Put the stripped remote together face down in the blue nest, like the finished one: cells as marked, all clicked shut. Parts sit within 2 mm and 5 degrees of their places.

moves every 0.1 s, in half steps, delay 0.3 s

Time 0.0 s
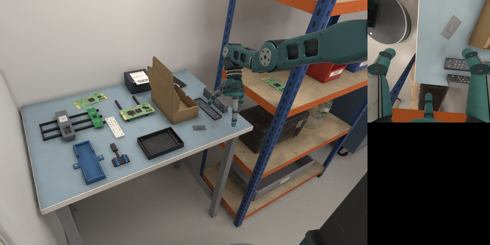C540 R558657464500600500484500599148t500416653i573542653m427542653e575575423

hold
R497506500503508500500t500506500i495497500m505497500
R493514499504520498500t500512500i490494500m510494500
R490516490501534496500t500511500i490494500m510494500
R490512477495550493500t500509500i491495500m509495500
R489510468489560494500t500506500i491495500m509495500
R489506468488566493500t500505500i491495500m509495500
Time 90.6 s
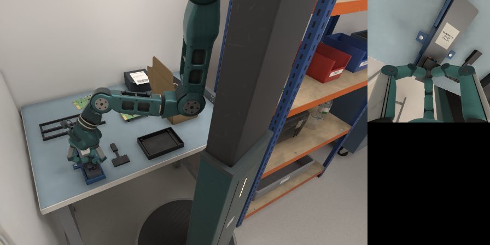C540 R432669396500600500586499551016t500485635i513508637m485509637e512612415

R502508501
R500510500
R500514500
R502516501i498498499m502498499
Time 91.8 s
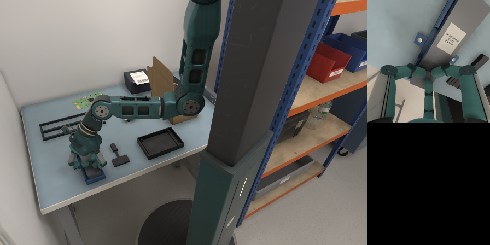C540 R432674397499600501586500551016t500485634i513508634m484509635e512612415

R503496500i501500500m499500500
R501492498t500498500i502501500m498501500
R500480500t500497500i503501500m497502500
R502466501t500497500i503502500
R510446503499500502500t500496501i504502501
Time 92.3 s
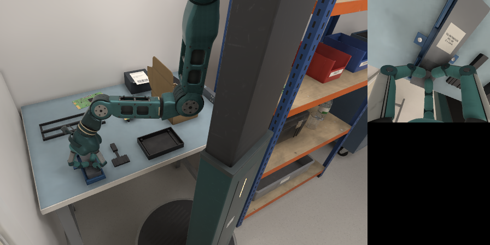C540 R432674397501600502586498551017t500484634i513508635m484509635e512612415

R519430505m499500501
R523422506497500500500t500497502
R528426507i502501501
R526448506
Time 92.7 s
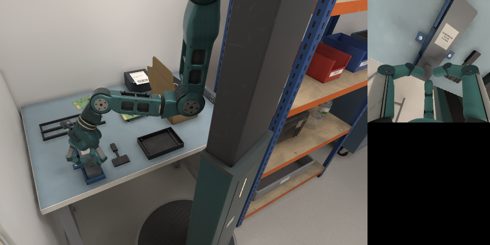C540 R433666397500600501586499552024t500481635i516510635m481511635e513612415

R517474504
R509492502
R502500501
hold
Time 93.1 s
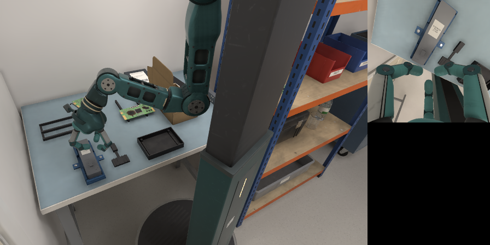C540 R438651398499600500586501552028t500478636i519511636m481511636e517612416

hold
hold
hold
hold
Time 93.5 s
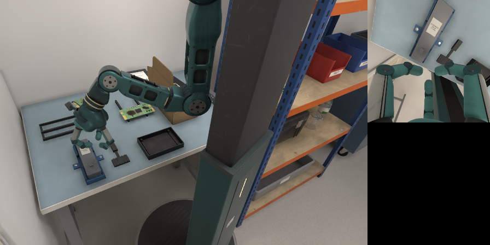C540 R439650398500600500586500551028t500478637i519511636m481511636e517612416

hold
hold
hold
hold
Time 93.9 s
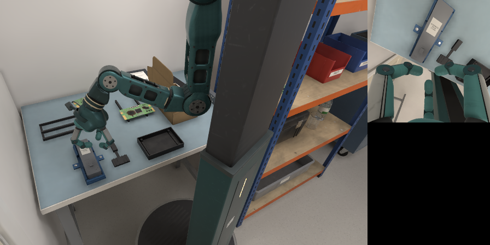C540 R439650398500600500586500552028t500478637i519511636m481511636e517612416

hold
hold
hold
hold
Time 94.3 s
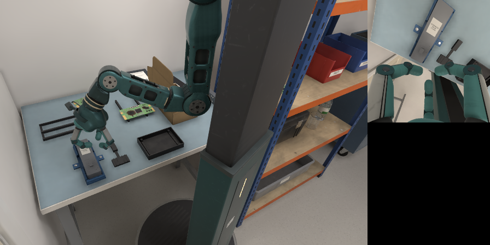C540 R439651398500600500586500552028t500478637i519511636m481511636e517612416

done
